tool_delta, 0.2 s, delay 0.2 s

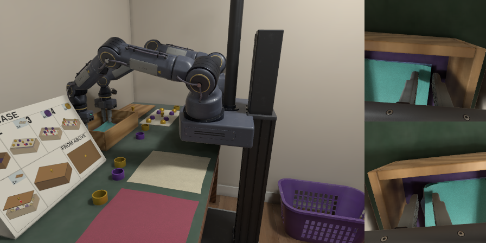R -417 421 1273, 0 100 0, 97 0 -25, 22. L -469 428 1057, 0 100 0, -97 0 25, 22. Base. Camera 464, 1 32 95, 100 -2 0

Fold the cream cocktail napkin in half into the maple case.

R499498469500500500503 L500502469500500500503 B500500500
